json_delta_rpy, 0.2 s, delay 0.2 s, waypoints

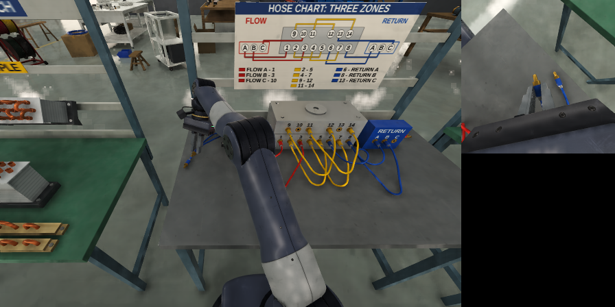R 554 287 102, -39 19 -90, 44 90 0, 14. Base. Head 0 44. Camera 24 154 585, 72 0 -69, 0 -100 0

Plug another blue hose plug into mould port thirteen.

{"arm": {"position": {"x": -20.8, "y": -4.4, "z": 82.1}, "rotation": {"roll": 0.8, "pitch": 2.6, "yaw": -32.2}, "grip": 0.00}, "base": {"forward": -0.1, "left": 0.6, "turn_left": 0.0}, "head": {"pan": -0.1, "tilt": 0.1}}
